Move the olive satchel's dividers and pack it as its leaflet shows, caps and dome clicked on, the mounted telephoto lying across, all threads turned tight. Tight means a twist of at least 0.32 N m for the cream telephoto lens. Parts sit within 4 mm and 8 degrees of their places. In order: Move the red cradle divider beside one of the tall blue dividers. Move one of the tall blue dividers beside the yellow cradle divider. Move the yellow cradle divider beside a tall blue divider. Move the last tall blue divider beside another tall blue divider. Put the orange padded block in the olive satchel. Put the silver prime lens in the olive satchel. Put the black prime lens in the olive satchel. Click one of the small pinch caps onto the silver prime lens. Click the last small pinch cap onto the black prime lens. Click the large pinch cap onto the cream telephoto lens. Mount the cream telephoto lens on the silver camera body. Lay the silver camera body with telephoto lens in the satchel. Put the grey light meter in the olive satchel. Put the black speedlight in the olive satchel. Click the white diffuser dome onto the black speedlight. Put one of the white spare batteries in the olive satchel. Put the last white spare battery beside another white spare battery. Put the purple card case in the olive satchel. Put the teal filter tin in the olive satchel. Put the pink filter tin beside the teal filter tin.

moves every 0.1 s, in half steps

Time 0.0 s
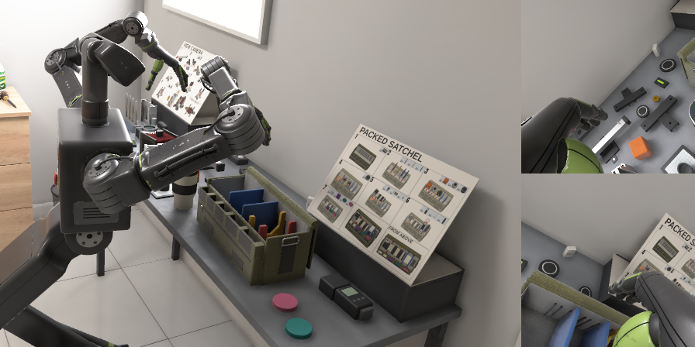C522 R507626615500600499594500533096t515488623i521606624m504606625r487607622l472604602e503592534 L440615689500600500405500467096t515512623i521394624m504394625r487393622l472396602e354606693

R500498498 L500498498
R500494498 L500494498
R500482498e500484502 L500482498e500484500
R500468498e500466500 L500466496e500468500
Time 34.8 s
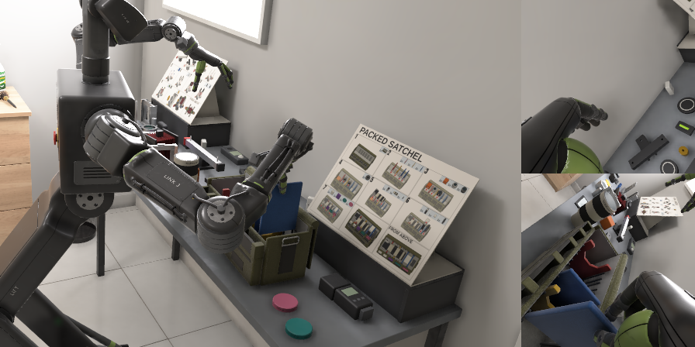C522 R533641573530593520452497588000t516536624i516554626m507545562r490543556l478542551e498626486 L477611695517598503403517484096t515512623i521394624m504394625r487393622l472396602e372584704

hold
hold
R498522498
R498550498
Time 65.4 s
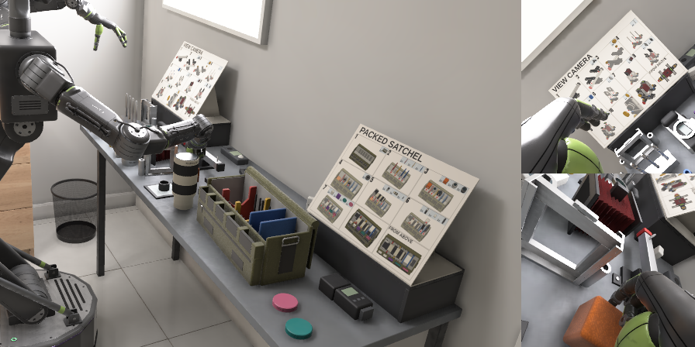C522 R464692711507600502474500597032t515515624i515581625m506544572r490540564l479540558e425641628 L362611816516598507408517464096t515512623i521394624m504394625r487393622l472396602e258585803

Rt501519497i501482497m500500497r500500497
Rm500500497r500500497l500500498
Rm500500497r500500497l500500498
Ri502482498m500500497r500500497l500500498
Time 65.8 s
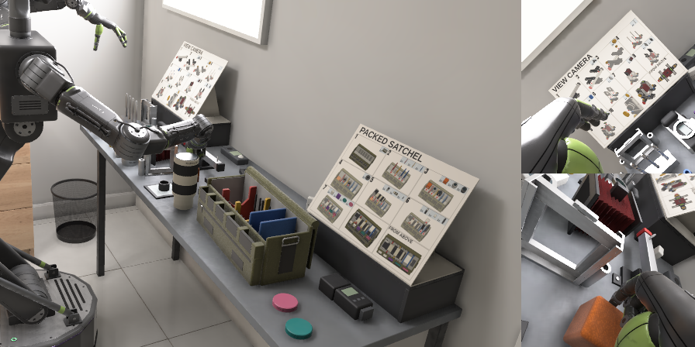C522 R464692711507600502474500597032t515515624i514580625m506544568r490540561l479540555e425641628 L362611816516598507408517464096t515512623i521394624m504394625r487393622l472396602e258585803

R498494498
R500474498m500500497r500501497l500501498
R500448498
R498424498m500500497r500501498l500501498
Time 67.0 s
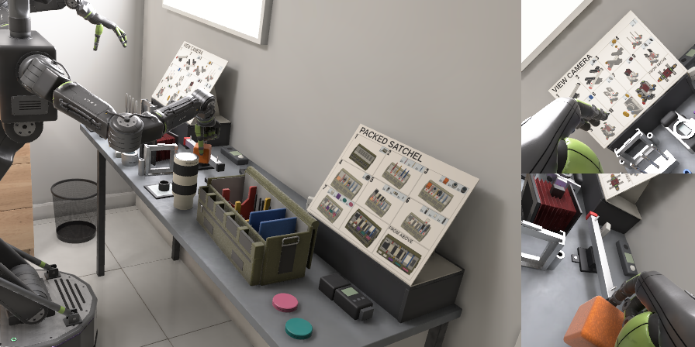C522 R474663690507600499512500599032t514515624i515581625m506545563r490543556l478542551e424629611 L362611816516598507408517464096t515512623i521394624m504394625r487393622l472396602e258585803

R532472434500536500500
R532472434500534500500e485472461
R532472434498534500500
R532470434498536500500
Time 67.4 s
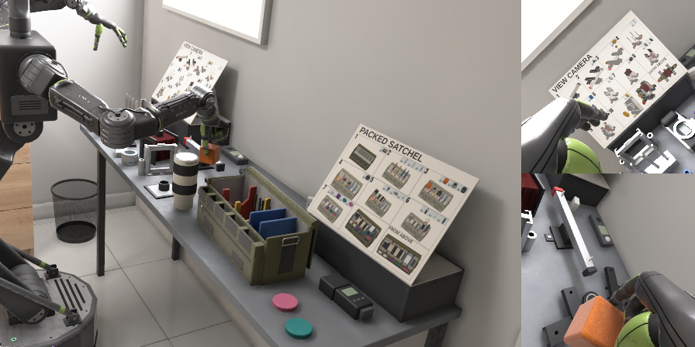C522 R482658676506600497538500593032t514515624i515581625m506545563r490543556l478542551e421624603 L362611816516598507408517464096t515512623i521394624m504394625r487393622l472396602e258584803

R532470434500536500500
R532470434500534500500
R532472434500534500500
R532472434500536498500
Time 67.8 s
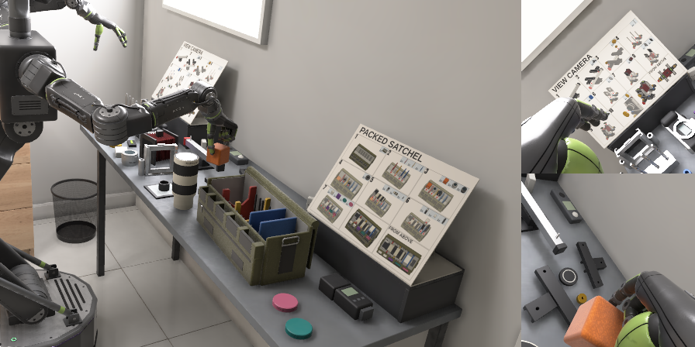C522 R489652662505600496561500580032t514515624i515581625m506545563r490543556l478542551e418620597 L362611816516598507408517464096t515512623i521394624m504394625r487393622l472396602e258584803

R532472434500536498500
R532470434500534500500
R530470436498534500500
R530472436498536500500
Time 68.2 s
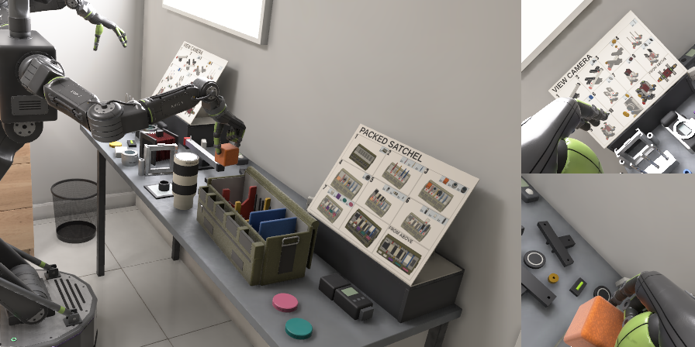C522 R496646648504600494579500561032t514515624i515581625m506545563r490543556l478542551e416616594 L362611816516598507408517464096t515512623i521394624m504394625r487393622l472396602e258584803

R529476438500534500500
R524502450500526500500
R515526467498518500500
R506524482
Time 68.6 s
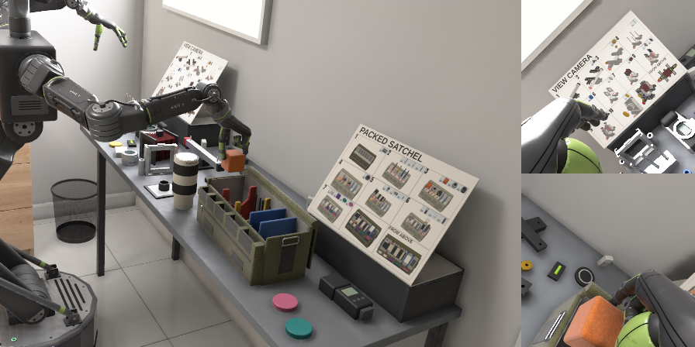C522 R501648638503600494589501546032t514515624i515581625m506545563r490543556l478542551e415616593 L362611816516598507408517464096t515512623i521394624m504394625r487393622l472396602e258584803

R501506494500502498500
R498498500
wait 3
R498498502
hold
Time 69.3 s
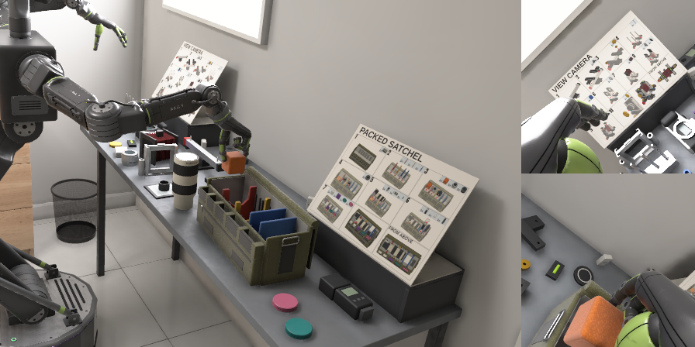C522 R501648638503600494589500546032t514515624i515581625m506545563r490543556l478542551e415616593 L362611816516598507408517464096t515512623i521394624m504394625r487393622l472396602e258584803

hold
hold
R498504496
R501510490502502500500
R501512486
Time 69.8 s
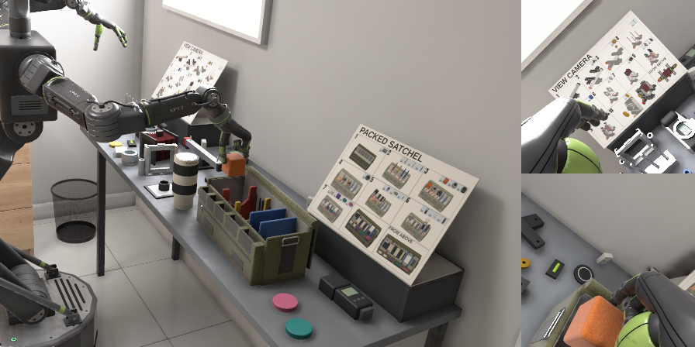C522 R502650637503600495589500545032t514515624i515581625m506545563r490543556l478542551e414616592 L362611816516598507408517464096t515512623i521394624m504394625r487393622l472396602e258584803

R501516488
R501534492
R498556498
R498574500
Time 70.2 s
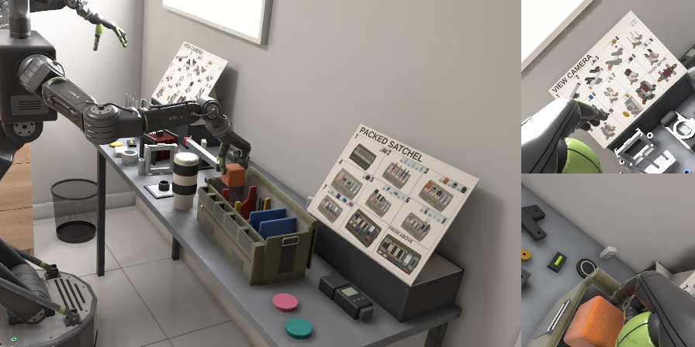C522 R502660636503600495589500545032t514515624i515581625m506545563r490543556l478542551e413617591 L362611816516598507408517464096t515512623i521394624m504394625r487393622l472396602e258584803

R498586502
R498590500t502518497e498518502
R498588500e500516504
R498576500
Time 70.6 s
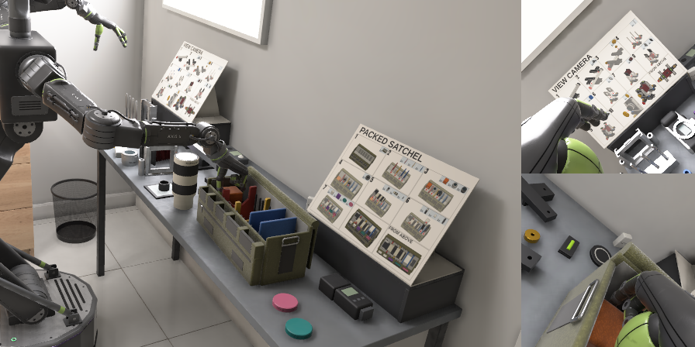C522 R502679636503600495589500545032t515515624i515581625m506545563r490543556l478542551e413621592 L362611816516598507408517464096t515512623i521394624m504394625r487393622l472396602e258584803

R496562500
R498542500
R498526500
R498512500
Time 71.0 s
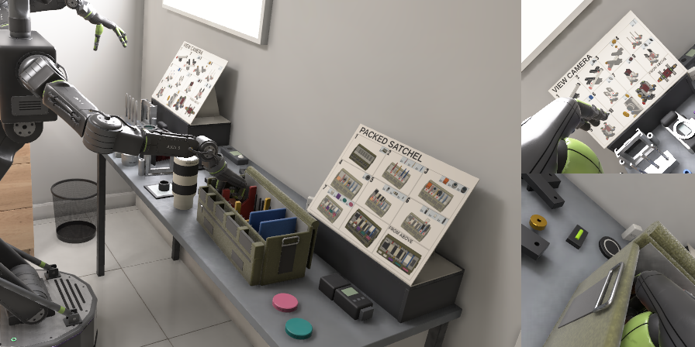C522 R502688636503600495589500545032t515515624i515581625m506545563r490543556l478542551e413625593 L362611816516598507408517464096t515512623i521394624m504394625r487393622l472396602e258584803

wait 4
Rt501509499i501491499
Rt501500500i500499500
Rt500498500i500502500
Rt500496500i500504500
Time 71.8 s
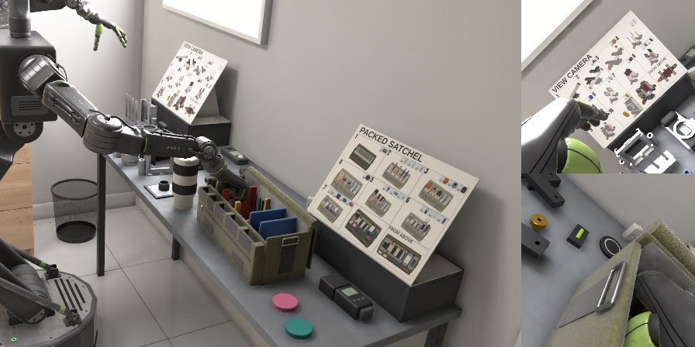C522 R502688636503600495589500545035t515513624i515582625m506545563r490543556l478542551e413625593 L362611816516598507408517464096t515512623i521394624m504394625r487393622l472396602e258584803

Rt499496500i500504500
hold
Rt500497500i500501500m500499505r500500503l501498503
Rm500499506r500499504l500499503
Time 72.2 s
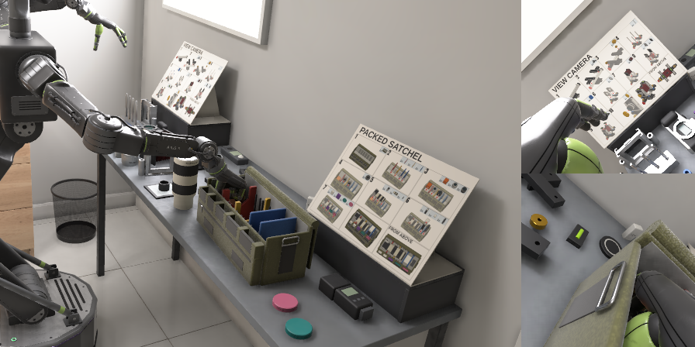C522 R502688636503600495589500545040t515510624i515586625m506545564r490542556l478542552e413625593 L362611816516598507408517464096t515512623i521394624m504394625r487393622l472396602e258584803

R498488500m500500506l500499502
R498470500m500500504l500500502
R498448500r500500502
R498430500m500499503
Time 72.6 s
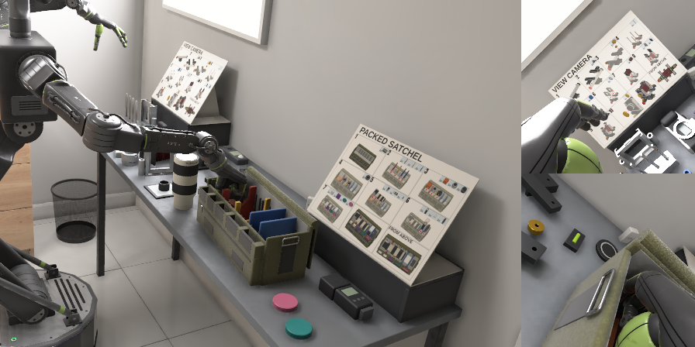C522 R502683636503600495589500545041t515509624i515586625m506544570r490542560l478541555e413623592 L362611816516598507408517464096t515512623i521394624m504394625r487393622l472396602e258584803

R498418500m500499503r500500502l500500502
R498410500m500500503r500500502
R498406500r500500502
R498404500r500500502l501500502
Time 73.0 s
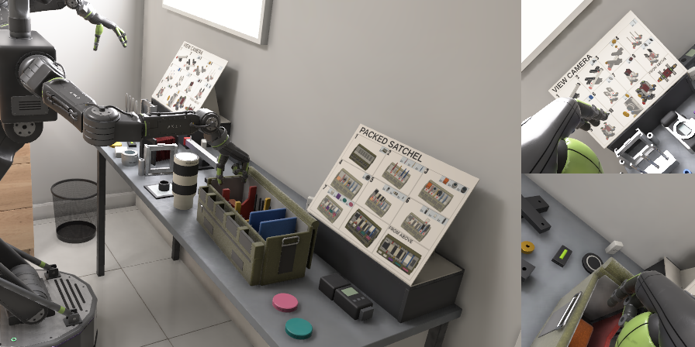C522 R502664636503600495589499545041t515508624i515586625m506544574r490542563l478541557e413618591 L362611816516598507408517464096t515512623i521394624m504394625r487393622l472396602e258584803

R498410500r500500502
R498418500
R498440500l500499501
R498472500r500499501
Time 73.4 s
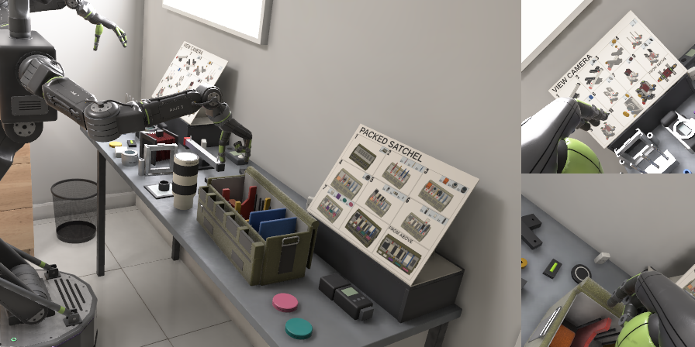C522 R502648636503600495589499545041t515508624i515586625m506544574r490542564l478540558e414615592 L362611816516598507408517464096t515512623i521394624m504394625r487393622l472396602e258584803

hold
R498498500r500499501l501499501
hold
R498520500
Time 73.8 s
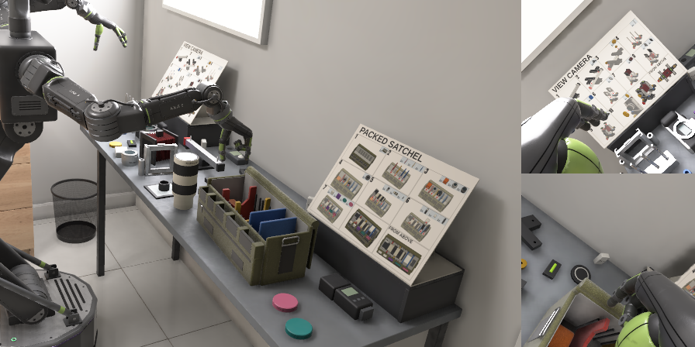C522 R502647636503600495589499545041t515508624i515586625m506544574r490540566l479539560e414615592 L362611816516598507408517464096t515512623i521394624m504394625r487393622l472396602e258584803

R498564500
R498596502
R498604502
R498600502498500500500
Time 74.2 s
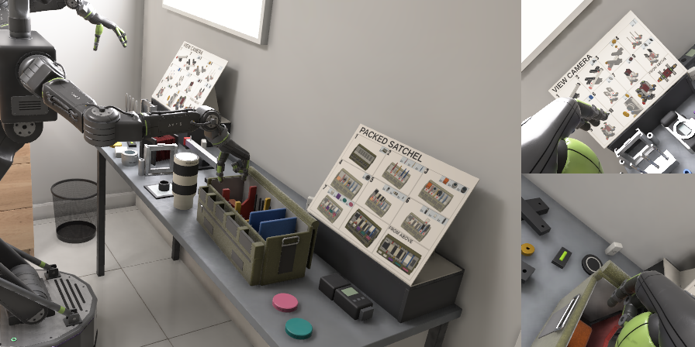C522 R502668636503600495589500545041t515508624i515586625m506544574r490540566l479539560e413619591 L362611816516598507408517464096t515512623i521394624m504394625r487393622l472396602e258584803

R498594500e498518504
R498580500
R498558500
R496542502
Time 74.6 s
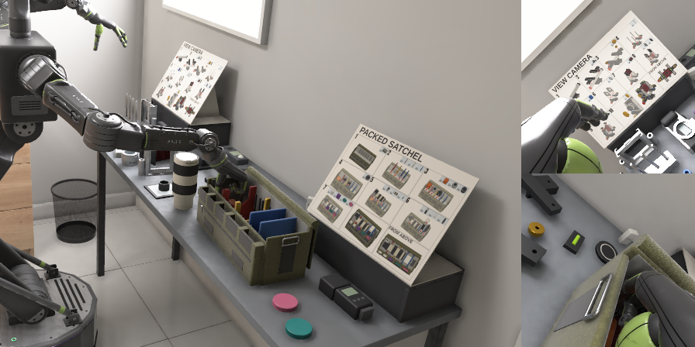C522 R502683637503600494589500545041t515508624i515586625m506544574r490540566l479539560e413623593 L362611816516598507408517464096t515512623i521394624m504394625r487393622l472396602e258584803

R498530500
R498518500
hold
hold
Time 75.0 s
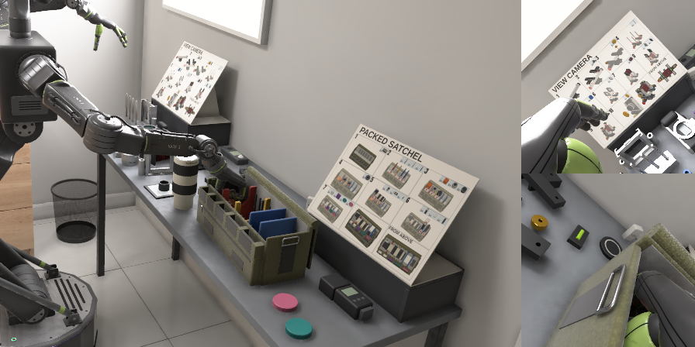C522 R502687636503600494589500545041t515508624i515586625m506544574r490540566l479539560e413625594 L362611816516598507408517464096t515512623i521394624m504394625r487393622l472396602e258584803

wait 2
Rt500505500i500495500
hold
R498498500i500495500
Rt500504500i500495500
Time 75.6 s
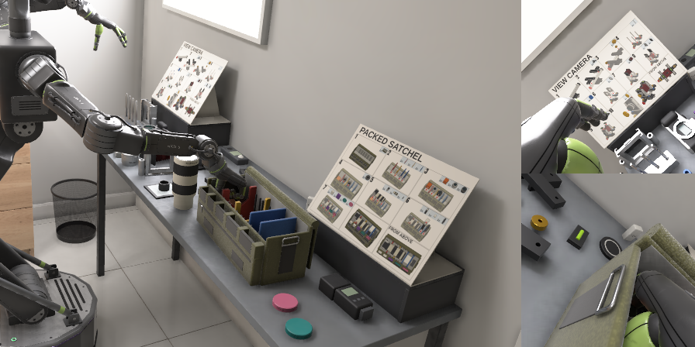C522 R502687636503600494589500545034t515513624i515581626m506544574r490540566l479539560e413625593 L362611816516598507408517464096t515512623i521394624m504394625r487393622l472396602e258584803

Rt500502500i500497500
Rt501509499i501490499m500500498r500500498l500501498
Rt501517498i502483498m500500497r500500497l501500497
Rt501520497i502480497m500500497l501500497
Rt501521496i502478496m500500497r500500497l501500497
Rm500500497r500500497
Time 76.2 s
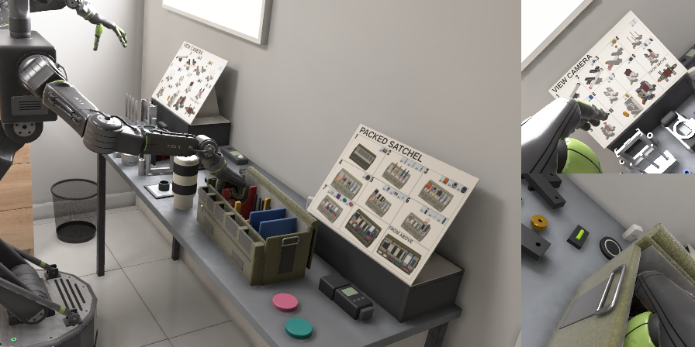C522 R502688636503600494589500545032t515514624i515579625m506544570r490540563l479539556e413625593 L362611816516598507408517464096t515512623i521394624m504394625r487393622l472396602e258584803

Rm500500497l500500498
Rt501521497m500500497r500500497l500500498
hold
Rm500500497r500501497l500501498
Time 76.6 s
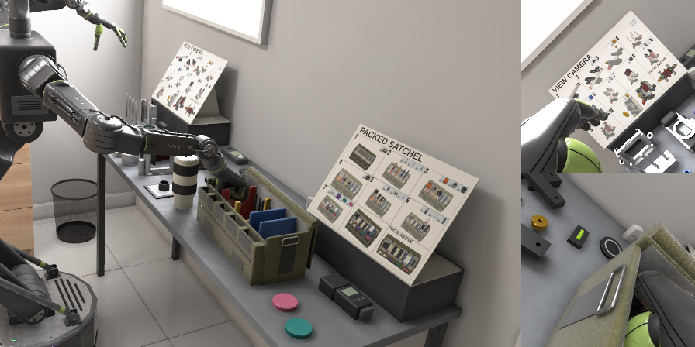C522 R502688636503600494589500545032t515514624i515579625m506544567r490540559l479539554e413625593 L362611816516598507408517464096t515512623i521394624m504394625r487393622l472396602e258584803

R498492500
R500488500m500500497r500501498l500501498
R502490498
R502498496500498500500
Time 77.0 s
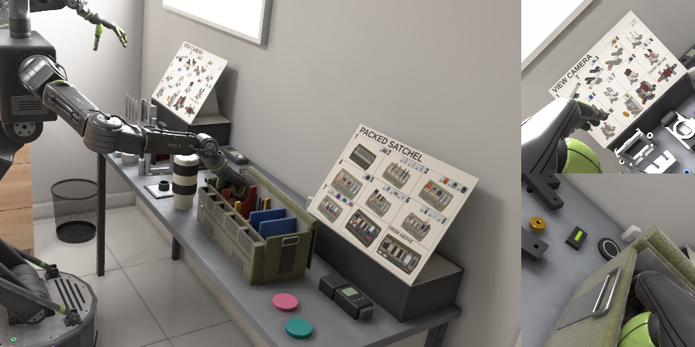C522 R502686636503600494589500545032t515514624i515579625m506544564r490541557l478540552e413625593 L362611816516598507408517464096t515512623i521394624m504394625r487393622l472396602e258584803

R502504496m500501499r500501499l500501499
R500506498
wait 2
Rr499501500
hold
Rt501516498i502484498r500501500
Rt500505500i500494500r501500500
Rt500499500i500501500
Rt500497500i500503500r500499500
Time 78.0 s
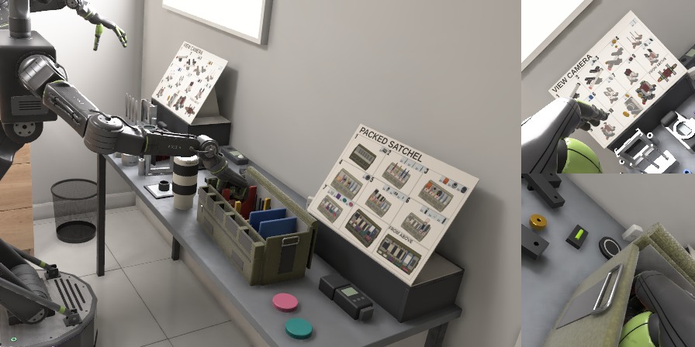C522 R502687636503600494589500546034t515513624i514580626m506545563r491543556l478541551e414625594 L362611816516598507408517464096t515512623i521394624m504394625r487393622l472396602e258584803

Rt500495500i500505500
Rt500495500i500505500m500499505r500498503l500499503
R498498500t500497500i500503500m500499506r500498506
Rm500500506l501498506
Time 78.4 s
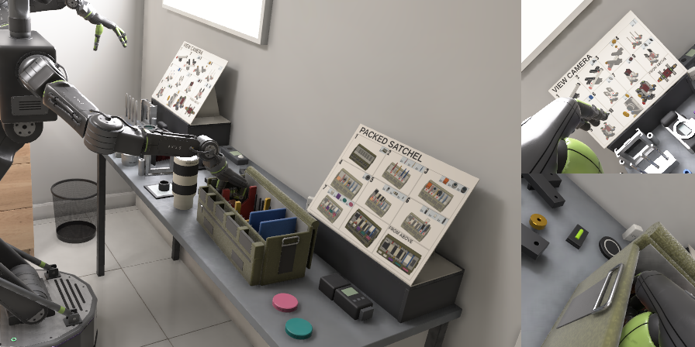C522 R502688636503600494589500546041t515508624i514586626m506544567r491540559l478540553e414625594 L362611816516598507408517464096t515512623i521394624m504394625r487393622l472396602e258584803

R498494500m500500506l501499503
R498478500m500500505r500500502
R498458500m500499504r500500502l500500502
R498440500
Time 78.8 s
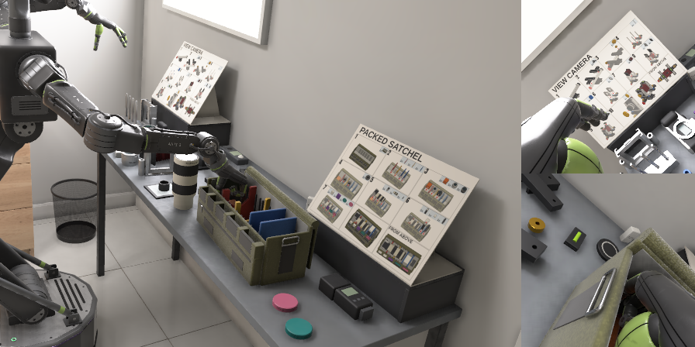C522 R502684636503600494589500546042t515508624i514586626m506544573r491540563l479539556e413624593 L362611816516598507408517464096t515512623i521394624m504394625r487393622l472396602e258584803

R498426500m500500501r500500502
R498412500r500500502l500500502
R498406500
R498404502
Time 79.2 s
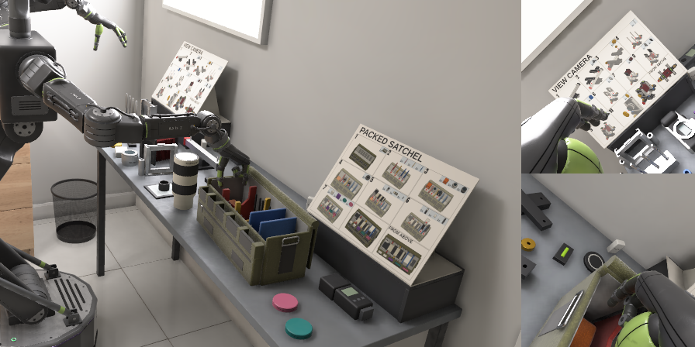C522 R502666636503600494589500546042t515508624i514586626m506544574r490540565l478539559e413619592 L362611816516598507408517464096t515512623i521394624m504394625r487393622l472396602e258584803

R498406500
R498412500
R498426500
R498456500
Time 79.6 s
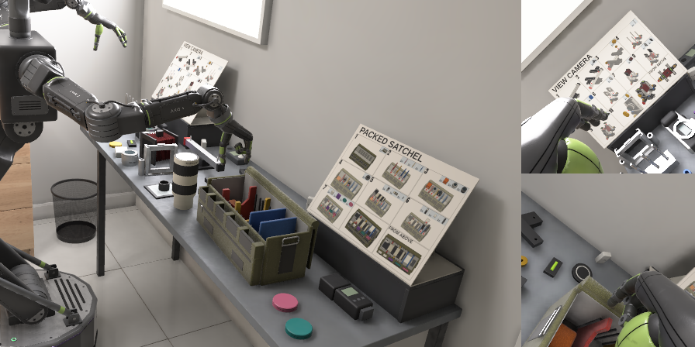C522 R502648636503600494589500546042t515508624i514586626m506544574r490540566l478539559e415616593 L362611816516598507408517464096t515512623i521394624m504394625r487393622l472396602e258584803

hold
hold
hold
hold
R491480507500494500500t500494500i501505500
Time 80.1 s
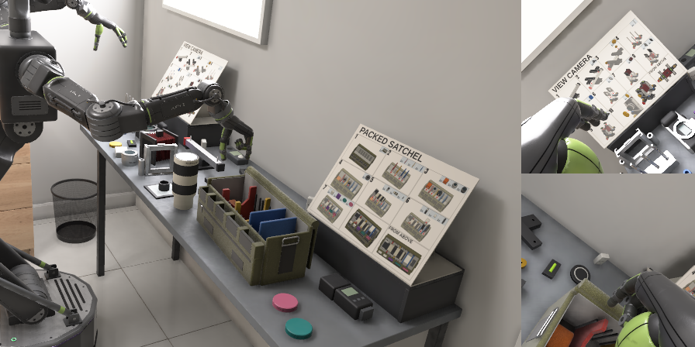C522 R502646636503600494589500546042t515508624i514586626m506544574r490540566l478539559e415616593 L362611816516598507408517464096t515512623i521394624m504394625r487393622l472396602e258584803

R478464518500488500500
R459470537500478500500
R443490553500470502500i500502500
R435504559500464502500
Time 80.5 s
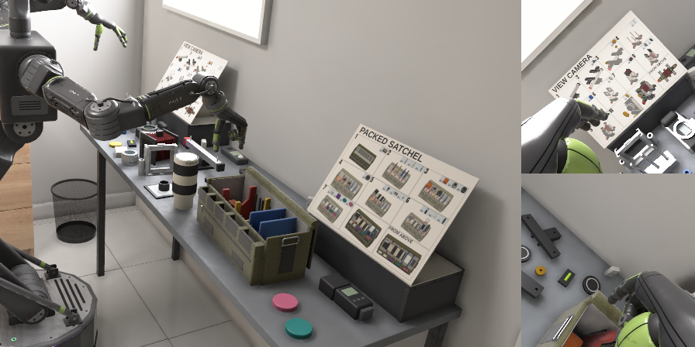C522 R495642643503600494581501559050t515502624i515591626m506544574r490540566l478539559e414615592 L362611816516598507408517464096t515512623i521394624m504394625r487393622l472396602e258584803

R433510561500462502500e489492487
R433512561500464502500
R434510563502464502500
R434512563502464504500
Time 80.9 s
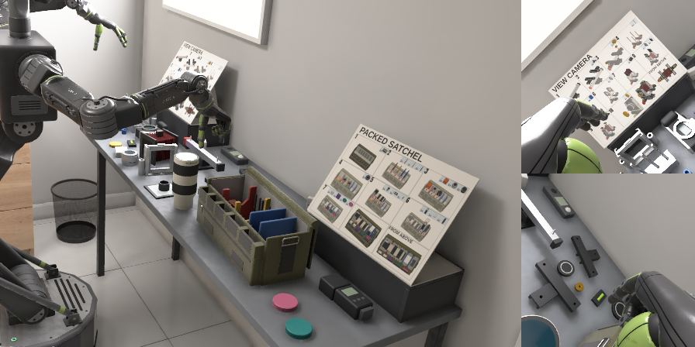C522 R483644655504600494565502576050t515502624i515591626m506544574r490540566l478539559e412614590 L362611816516598507408517464096t515512623i521394624m504394625r487393622l472396602e258584803

R434512563500462504500
R435512561500462502500
R435510561500464502500
R435510561500464502500
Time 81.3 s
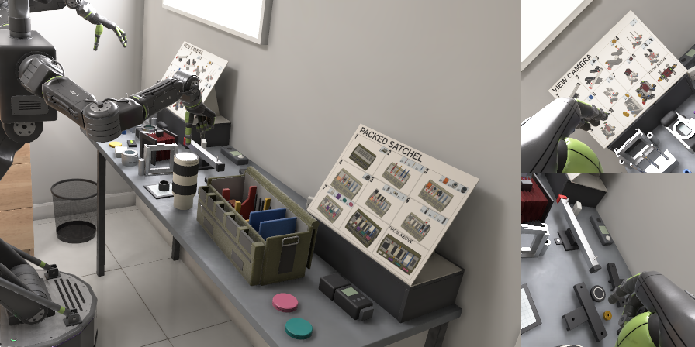C522 R467647670504600495538503593050t515502624i515591626m506544574r490540566l478539559e414616592 L362611816516598507408517464096t515512623i521394624m504394625r487393622l472396602e258584803

R434512563500464504500
R435512561500464504500
R437512561500464502500
R435510561502464502500
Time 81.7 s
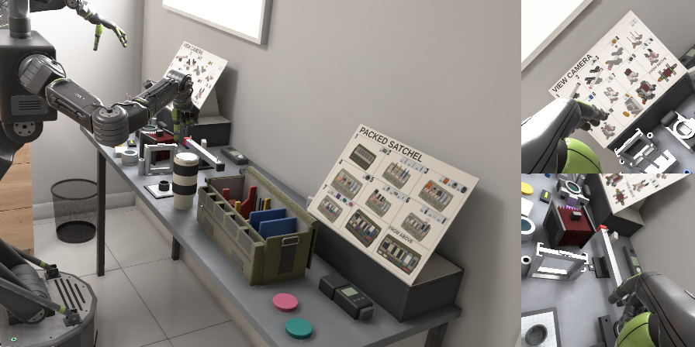C522 R453650684503600496511504599050t515502624i515591626m506544574r490540566l478539559e418621598 L362611816516598507408517464096t515512623i521394624m504394625r487393622l472396602e258584803

R435510561502464502500e523516538
R437510561500464502500
R435510561500464502500
R435512561500464502500
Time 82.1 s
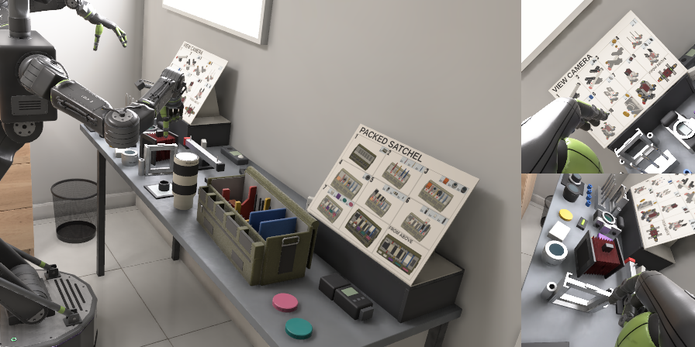C522 R439653697503600496484504599050t515502624i515591626m506544574r490540566l478539559e423625608 L362611816516598507408517464096t515512623i521394624m504394625r487393622l472396602e258584803

R435512561500462502500
R435512559500462502500
R435510559502464502500
R435510559500464502500
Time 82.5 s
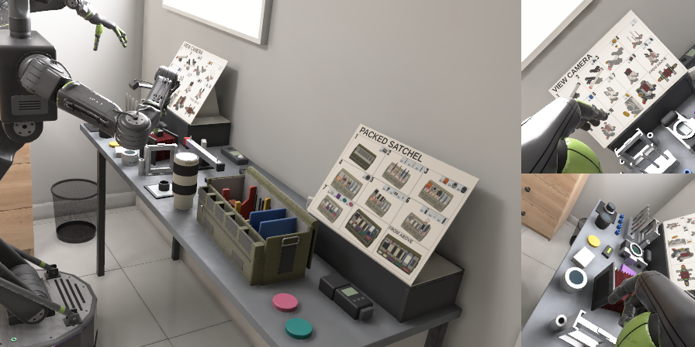C522 R425656711502600497457504590050t515502624i515591626m506544574r490540566l478539559e428630622 L362611816516598507408517464096t515512623i521394624m504394625r487393622l472396602e258584803

R437510561500464502500
R437512561500464504500
R435514559500464504500
R437522557500466502500
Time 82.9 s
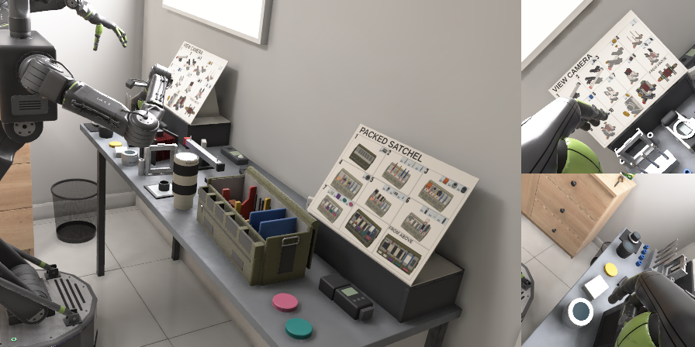C522 R411659724501600496434503575050t515502624i515591626m506544574r490540566l478539559e430635640 L362611816516598507408517464096t515512623i521394624m504394625r487393622l472396602e258584803

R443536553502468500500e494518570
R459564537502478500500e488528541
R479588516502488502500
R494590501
